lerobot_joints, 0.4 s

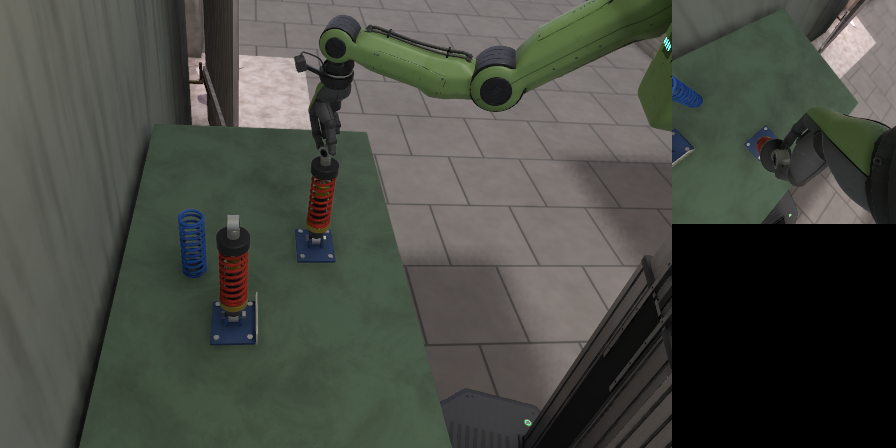R joints 38 3 60 -97 55, 585 -173 271, -32 47 -82, 44 -70 -57, 9, tips 11 31 124, 18 66 125, 7 45 63, -10 43 55. Torso joints 926. Base. Camera 436 772 916, 9 -75 -66, -97 -21 11
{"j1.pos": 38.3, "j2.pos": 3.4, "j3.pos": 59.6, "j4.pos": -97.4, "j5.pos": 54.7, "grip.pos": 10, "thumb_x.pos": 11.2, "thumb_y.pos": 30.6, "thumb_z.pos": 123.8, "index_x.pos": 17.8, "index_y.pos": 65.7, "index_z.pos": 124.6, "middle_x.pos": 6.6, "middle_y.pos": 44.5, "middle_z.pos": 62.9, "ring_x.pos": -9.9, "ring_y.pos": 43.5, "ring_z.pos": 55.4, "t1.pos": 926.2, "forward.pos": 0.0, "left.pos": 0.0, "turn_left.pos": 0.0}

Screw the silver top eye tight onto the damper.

{"j1.pos": 37.3, "j2.pos": 3.6, "j3.pos": 61.5, "j4.pos": -98.9, "j5.pos": 63.7, "grip.pos": 0, "thumb_x.pos": 30.0, "thumb_y.pos": 65.6, "thumb_z.pos": 106.8, "index_x.pos": 20.1, "index_y.pos": 38.4, "index_z.pos": 113.5, "middle_x.pos": 6.6, "middle_y.pos": 44.6, "middle_z.pos": 62.8, "ring_x.pos": -9.8, "ring_y.pos": 43.5, "ring_z.pos": 55.5, "t1.pos": 926.2, "forward.pos": 0.0, "left.pos": 0.0, "turn_left.pos": 0.0}
